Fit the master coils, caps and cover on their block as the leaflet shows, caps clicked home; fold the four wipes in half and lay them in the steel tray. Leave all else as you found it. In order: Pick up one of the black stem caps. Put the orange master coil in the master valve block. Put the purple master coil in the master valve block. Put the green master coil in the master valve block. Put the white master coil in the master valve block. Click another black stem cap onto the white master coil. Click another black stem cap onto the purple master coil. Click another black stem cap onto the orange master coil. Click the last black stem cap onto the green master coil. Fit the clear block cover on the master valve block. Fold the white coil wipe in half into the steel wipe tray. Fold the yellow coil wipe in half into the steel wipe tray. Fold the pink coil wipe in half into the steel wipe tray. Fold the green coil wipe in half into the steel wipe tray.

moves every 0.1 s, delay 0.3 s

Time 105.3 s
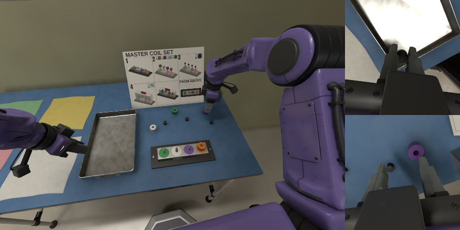C550 R551636377500600499517501598054e562534309 L427617309517595526584500446018e458508247 E488550

R499528501501500500497
R499520500
R500513500
R500507500
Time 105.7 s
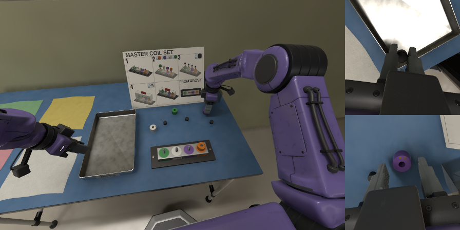C550 R553646383500600499511501599051e563543315 L427617309517595526584500446018e458508247 E488550

hold
hold
hold
R499500500500500500460
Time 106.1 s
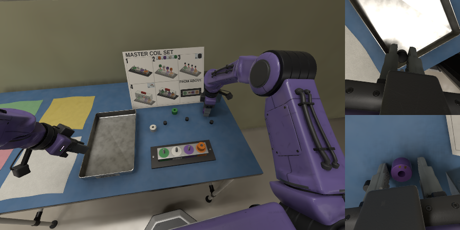C550 R553652383500600500511500599049e562546317 L427617309517595526584500446018e458508247 E488550

R499500500500500500460
R500500500500500500460
R500500500500500500490
R500500500500500500490
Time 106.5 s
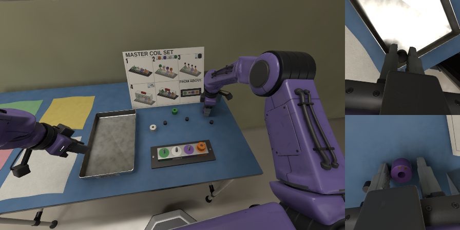C550 R552652383500600500511500599033e562546317 L427617309517595526584500446018e458508247 E488550

R500500499500500500490
hold
hold
R500500500
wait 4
R500496500
R500491500
R500484499500502500500
R499479497500505500500
